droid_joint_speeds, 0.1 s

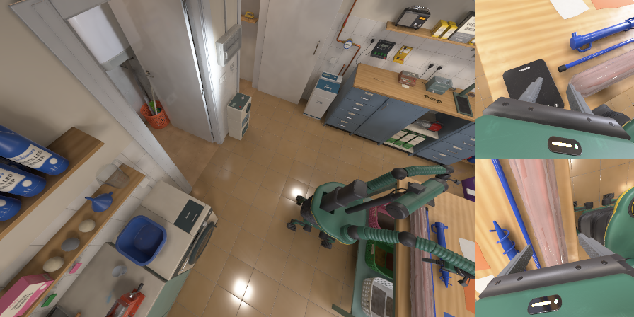R joints -14 26 -38 48 24 112 76, 496 -210 1025, 0 12 -99, -100 -3 0, 110. L joints 60 23 38 63 14 82 -61, 537 378 1011, 44 -30 -85, -57 -82 0, 59. Torso joints 382. Base. Camera -776 -739 2335, -21 43 -88, 89 46 1

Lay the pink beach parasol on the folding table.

done
